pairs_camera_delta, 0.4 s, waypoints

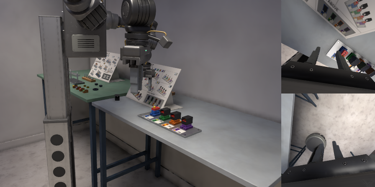R -12 -17 687, -3 96 27, -28 25 -93, 28. L 27 -32 1477, -1 97 26, 87 14 -48, 52. Base. Camera 503, 2 -97 -26

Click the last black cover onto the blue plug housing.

R: position x=+0 y=-1 z=+0 rotation rx=-0.1 ry=+0.0 rz=+0.0 | L: position x=-102 y=-23 z=+128 rotation rx=+0.5 ry=-21.1 rz=-5.5 | base forward=+0 left=+0 turn_left=+0.0
